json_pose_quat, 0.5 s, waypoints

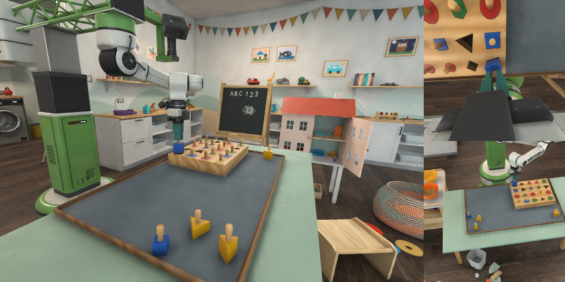R 553 81 866, 0 1 -100, 12 -99 -1, 12. Base. Camera 1018 -572 1050, -41 88 -24, 90 43 3
{"arm": {"position": [0.553, 0.081, 0.866], "rotation": [0.003, -0.998, -0.058, 0.001], "gripper": 0.012}, "base": [0.000, 0.000, 0.000]}

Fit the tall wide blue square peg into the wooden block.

{"arm": {"position": [0.553, 0.081, 0.835], "rotation": [0.003, -0.998, -0.060, 0.001], "gripper": 0.000}}
